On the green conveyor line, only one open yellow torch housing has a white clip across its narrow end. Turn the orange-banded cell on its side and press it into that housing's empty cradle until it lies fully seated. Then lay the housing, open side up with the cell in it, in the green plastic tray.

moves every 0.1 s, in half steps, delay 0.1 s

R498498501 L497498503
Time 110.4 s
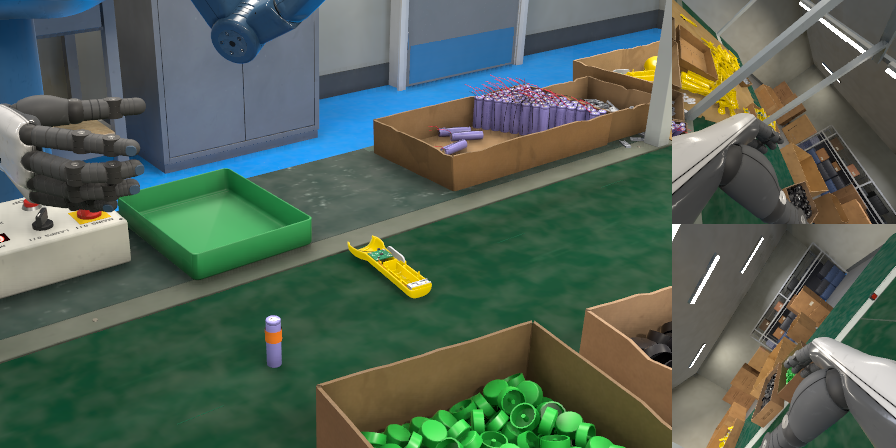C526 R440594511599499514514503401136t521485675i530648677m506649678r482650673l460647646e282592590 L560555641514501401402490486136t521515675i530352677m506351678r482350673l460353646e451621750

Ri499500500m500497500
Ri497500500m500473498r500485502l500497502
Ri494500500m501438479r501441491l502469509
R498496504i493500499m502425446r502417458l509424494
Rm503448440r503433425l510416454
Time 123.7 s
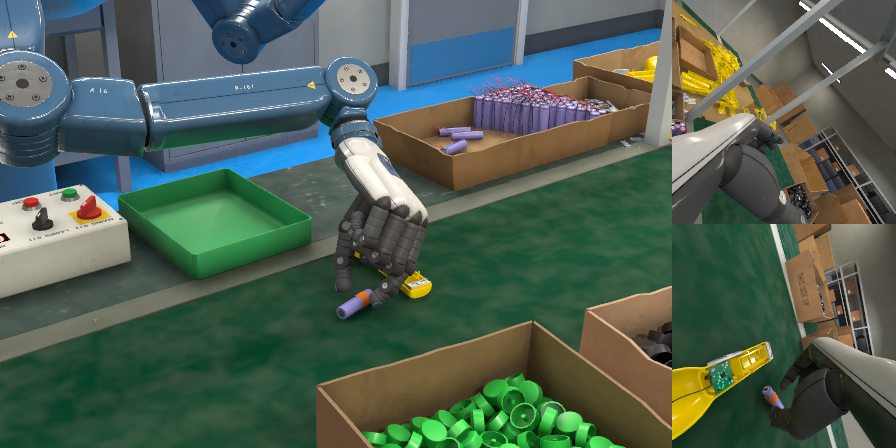C526 R513653519467585458578500437016t521540676i522594678m509561605r486557594l470556584e404591522 L560555641514501401402490486136t521515675i530352677m506351678r482350673l460353646e451622750

R498508501t500504500i500495500
Rt500504500i500495500
R497500503t500504500i501495500
Rt500504500i501494500
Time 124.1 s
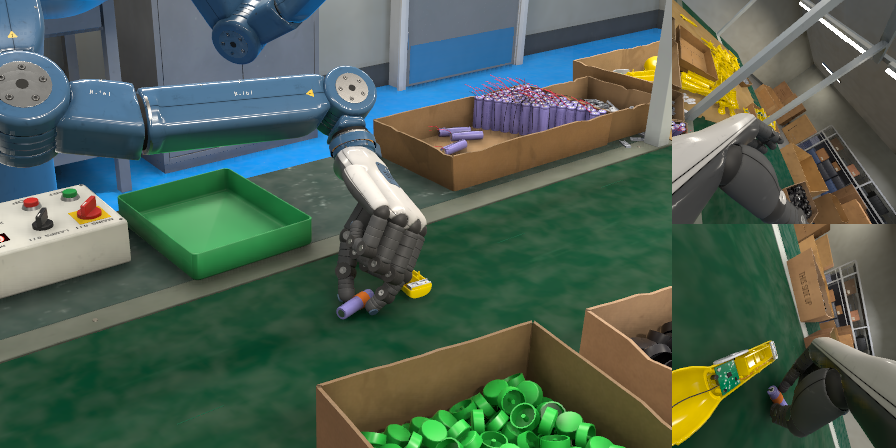C526 R513655518468585459578499438010t522544676i522589678m509561605r486557594l470556584e404591522 L560555641514501401402490486136t521515675i530352677m506351678r482350673l460353646e451622750

Rt500504500i501493499
Rt500504500i501492499
Rt499504500i501492499
Rt500502499i501495498r500500499
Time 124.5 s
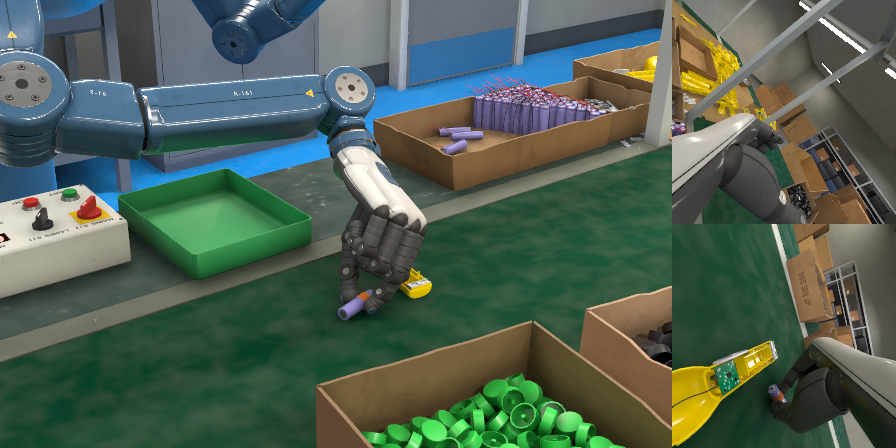C526 R513655518468585458578499438003t522549677i522585679m509561605r486557594l470556584e403591522 L560555641514501401402490486136t521515675i530352677m506351678r482350673l460353646e451622750

Rt501507497i502489496m500500497r500500497l500500497
Rt502513495i503485494m500499495r500500496l501501496
Rt501514495i502485495r500500496
R497492503501494502500t501514496m500500495r500500496l501501496
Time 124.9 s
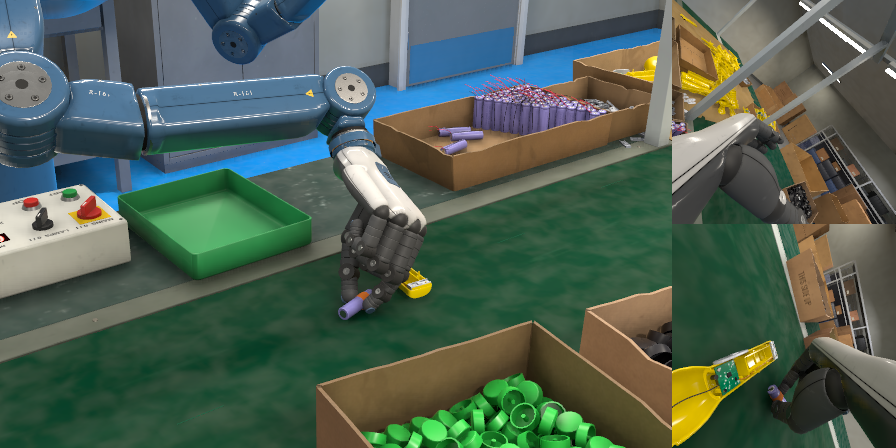C526 R513655518468585458578499438001t522550676i522583678m509561603r486557591l470556582e403591522 L560555641514501401402490486136t521515675i530352677m506351678r482350673l460353646e451622750

R497480505501484502500m500500495r500500496
R498464507503474500500t501511497i502488496r500501496l500501497
R499454508504468499500t501513496i502486496m500500496r500501496l500501497
R502450509506464498500t501514496m500500496r500501496l500501497
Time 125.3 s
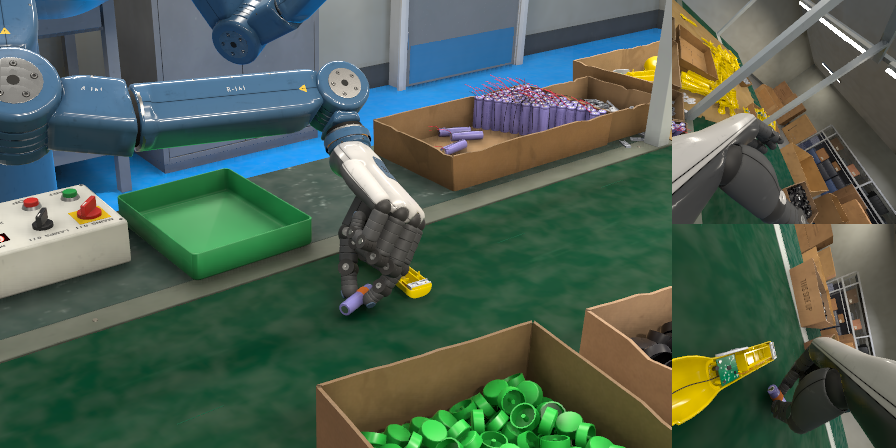C526 R513652519471585456584500445001t522550676i522583678m509561597r486557586l470557578e401589519 L560555641514501401402490486136t521515675i530352677m506351678r482350673l460353646e451622750

R503454513506462498500m500500496r499501496l500501497
R506460516506460498500m500501496r499501497l500501497
R507470520506460500500
R511476522507460499500m500501497r500502498
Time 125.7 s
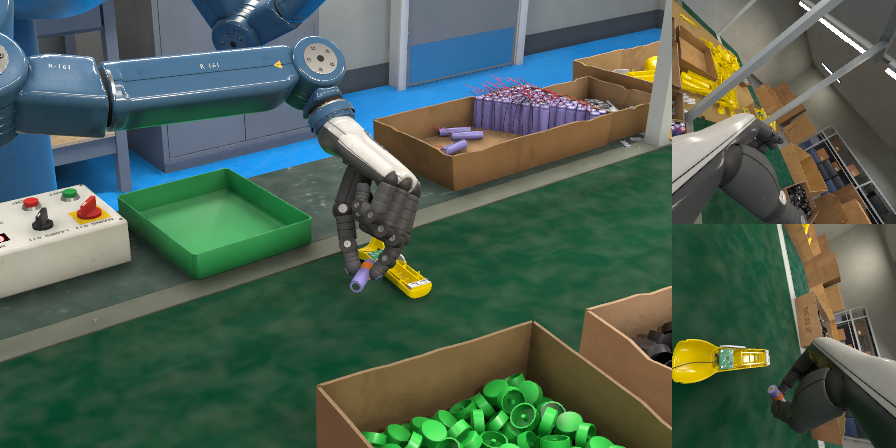C526 R515644521484586452595500469001t522550676i522583678m510562592r486559581l469559573e394580512 L560555641514501401402490486136t521515675i530352677m506351678r482350673l460353646e451622750

R515480527506460498500m500502498
R518484527506460498500
R517490530506460498500e491472484
R519494529506462498500e494472484
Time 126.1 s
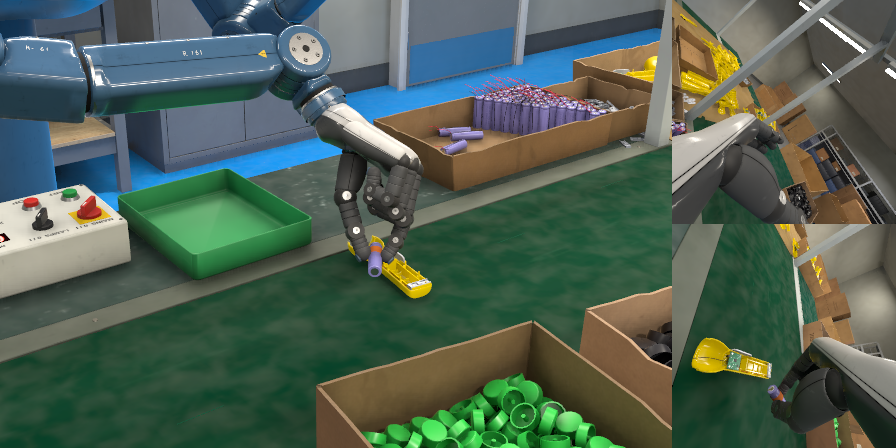C526 R518640525495587451600501493002t522550676i522583678m510564589r486560580l469559572e390574507 L560555641514501401402490486136t521515675i530352677m506351678r482350673l460353646e451622750

R520496530507462496500e495476488
R519498529509462498500
R518498527507464499500
R515502524506468498500
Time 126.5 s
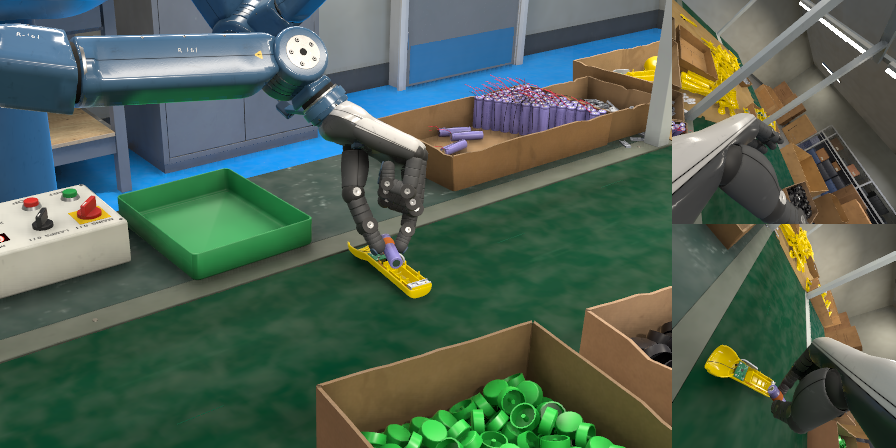C526 R523640531510589455597501523002t522550676i522583678m510564589r486560580l469559572e389569505 L560555641514501401402490486136t521515675i530352677m506351678r482350673l460353646e451621750

R514506520506472498500
R509508514506476498500
R506512510504480499500
R504514507503484497500
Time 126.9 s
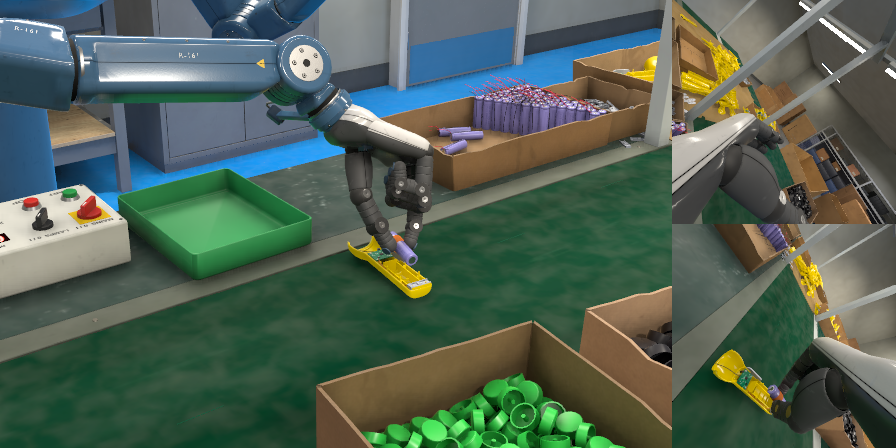C526 R527642535518590460591500542002t522550676i522583678m510564589r486560580l469559572e389567504 L560555641514501401402490486136t521515675i530352677m506351678r482350673l460353646e451621750

R502510506502490499500
R500504503502494499500
Rt502511497i502488496r499501499
Rt501507498i501493497
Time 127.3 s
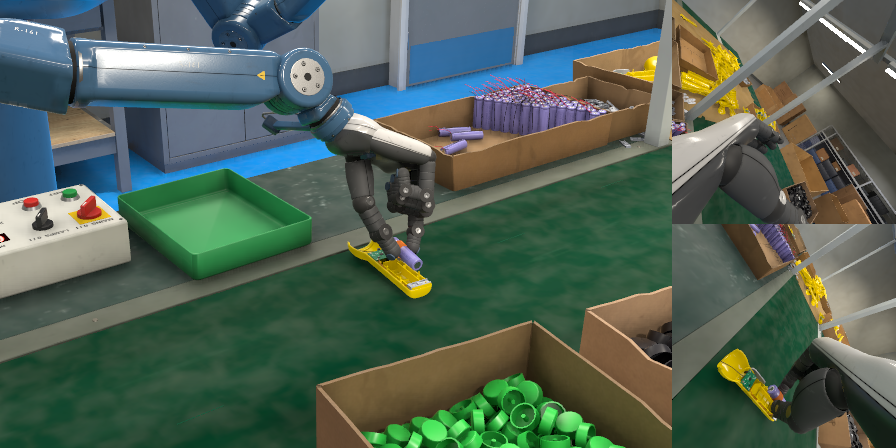C526 R528644536522590462587500550002t522550676i522583678m510564589r486560580l469559572e389566503 L560555641514501401402490486136t521515675i530352677m506351678r482350673l460353646e451621750

Rt501505499i501494498r500501500
hold
Rm500499501
hold
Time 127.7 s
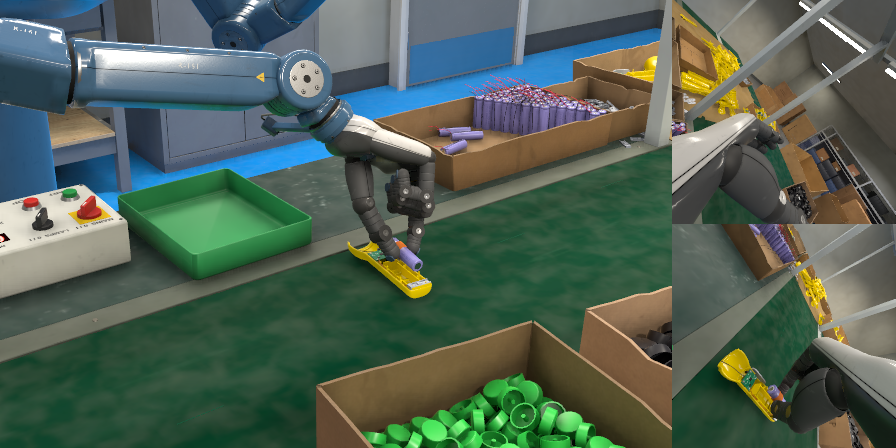C526 R528645536522590463587499550003t522549676i522583678m510564589r486561580l469559572e389566503 L560555641514501401402490486136t521515675i530352677m506351678r482350673l460353646e451621750

R498498504
R498506504498502501500
R497514505498504501500
R498516504
R497512503
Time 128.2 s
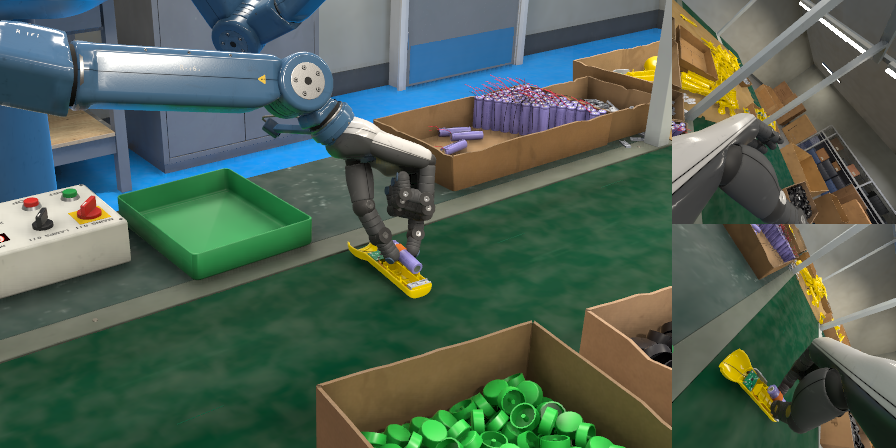C526 R528646537521590462587500549003t522549677i522583678m510563590r486561580l469559572e389567504 L560555641514501401402490486136t521515675i530352677m506351678r482350673l460353646e451621750

R498506501
R498506501
R500502500
R502502499
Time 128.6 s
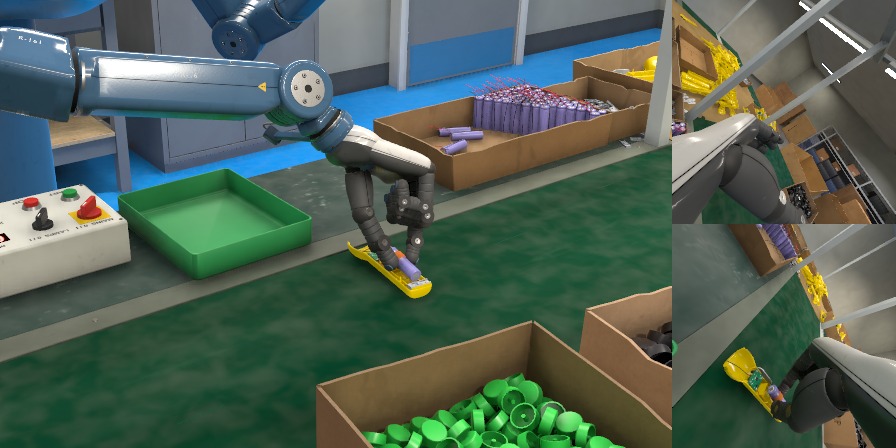C526 R528649537521590462588500548003t522549677i522583678m510563590r486561580l469559572e389569505 L560555641514501401402490486136t521515675i530352677m506351678r482350673l460353646e451621750

R502504499
R500508500
hold
hold
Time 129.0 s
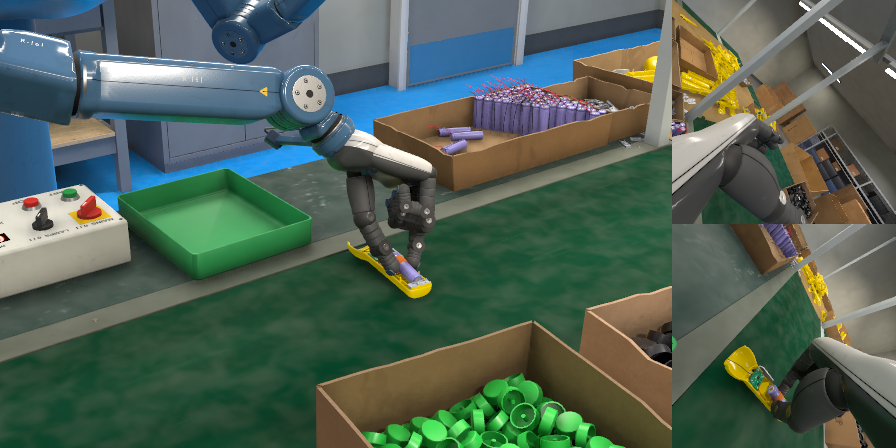C526 R528651536521590462588500548003t522549677i522583678m510563590r486561580l469559572e389569505 L560555641514501401402490486136t521515675i530352677m506351678r482350673l460353646e451621750

hold
hold
R497498503t500503499i500497499
Rt500499500i500499500
Ri500501500
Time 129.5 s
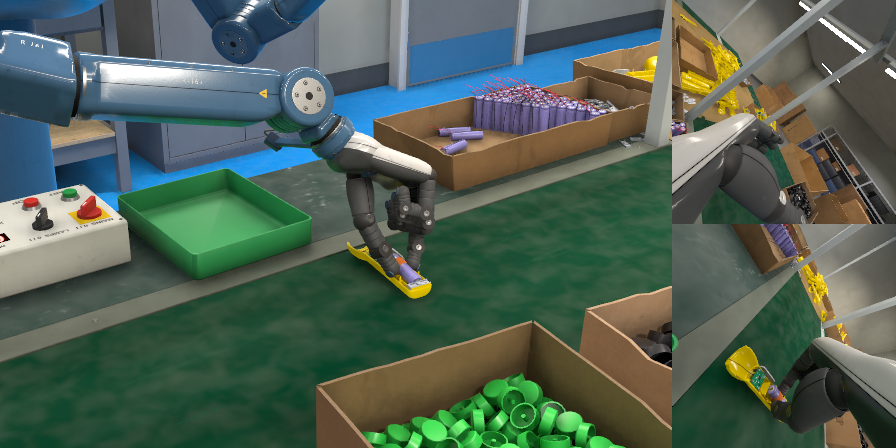C526 R528651536521590462588500548003t522549677i522583678m510563590r486561580l469559572e389569505 L560555641514501401402490486136t521515675i530352677m506351678r482350673l460353646e451621750

hold
R498488501t500499500i500501500
R498480501i500502500
Rt500497500i499505500m500499502r500499502l500499502
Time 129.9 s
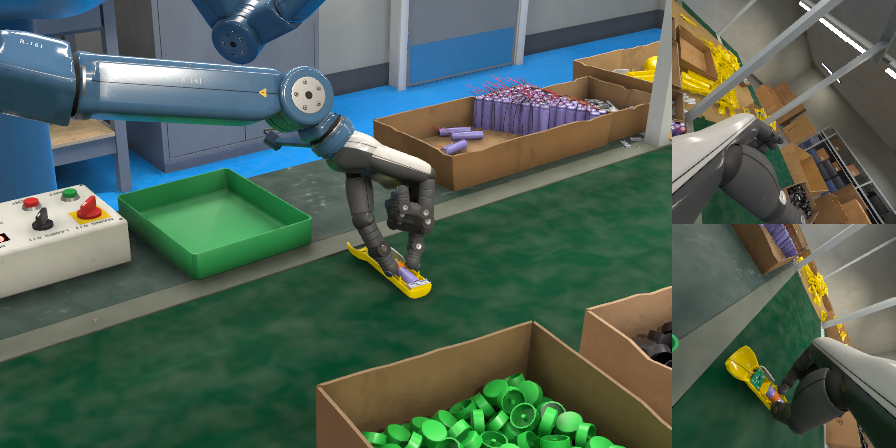C526 R528651536521590462588500548005t522548677i522584678m510563590r486561580l469559572e389569505 L560555641514501401402490486136t521515675i530352677m506351678r482350673l460353646e451621750

Ri499504500m500499507r500500505
R500496503m499499506r500499506l501498507
Rt500499500m499497506r500495506l501499505
Rm500497506r500496506
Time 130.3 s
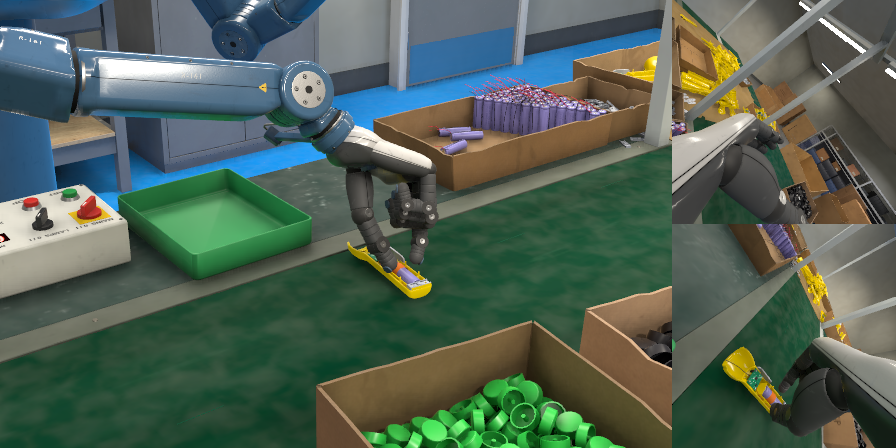C526 R528649536521590462588500548009t522545677i522589678m509562596r486560586l469557578e389569505 L560555641514501401402490486136t521515675i530352677m506351678r482350673l460353646e451621750

Rr500499507l501498504
Rt499502500i500497500m500502506l501498506
R498498501t500505500i501494500
R500500500t500505500i501494500
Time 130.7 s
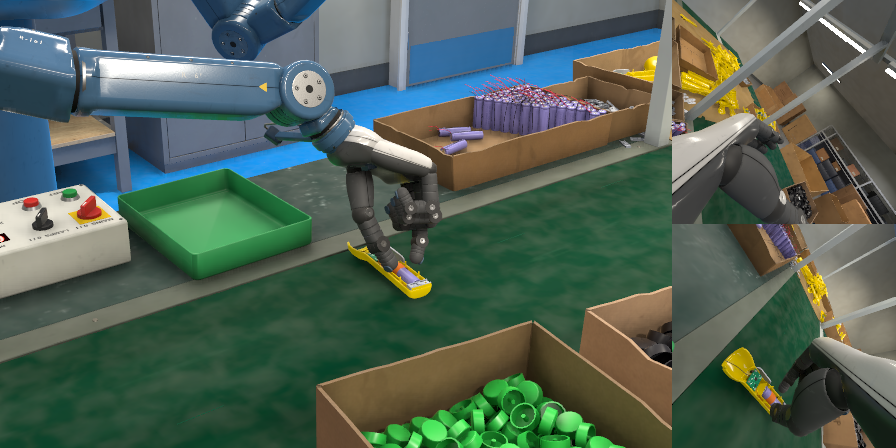C526 R528649536521590462588500548007t521545677i522588678m509560603r486557593l470555584e389569505 L560555641514501401402490486136t521515675i530352677m506351678r482350673l460353646e451621750

Rt500505500i501494500
R502498499t499504500i500494500
R500498500t499504500i500494500
R498502501t500504500i501494500
